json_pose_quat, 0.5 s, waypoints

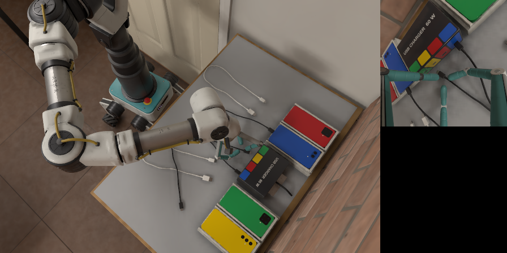R 681 -175 2, 46 7 -89, -88 -14 -46, 24, tips 0 -18 167, 16 9 167, -16 9 168. Camera 718 -478 955, -24 28 -93, 85 52 -6
{"arm": {"position": [0.681, -0.175, 0.002], "rotation": [0.181, -0.737, 0.632, -0.156], "gripper": 0.024, "thumb": [0.000, -0.018, 0.167], "index": [0.016, 0.009, 0.167], "middle": [-0.016, 0.009, 0.168]}}

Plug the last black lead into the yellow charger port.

{"arm": {"position": [0.687, -0.174, -0.013], "rotation": [0.185, -0.745, 0.622, -0.154], "thumb": [0.000, -0.019, 0.167], "middle": [-0.016, 0.009, 0.167]}}
